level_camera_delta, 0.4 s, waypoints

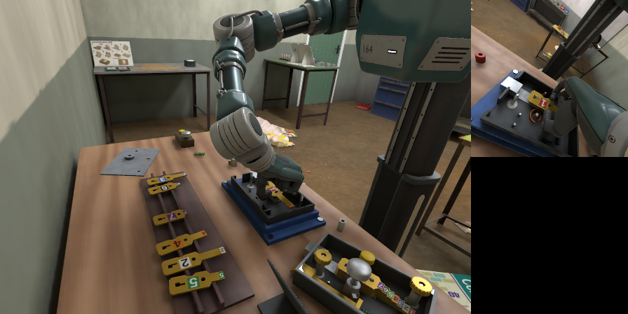R 109 335 482, 6 99 13, 89 -11 43, 13, tips 18 28 107, 17 66 108, 6 45 63, -10 43 56, -22 42 51. Base. Camera 361, 2 45 89, 100 -4 0

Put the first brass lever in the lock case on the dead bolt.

R500504500503500493487t500507497i501493496m500499500r500500501l501499500 B500500500
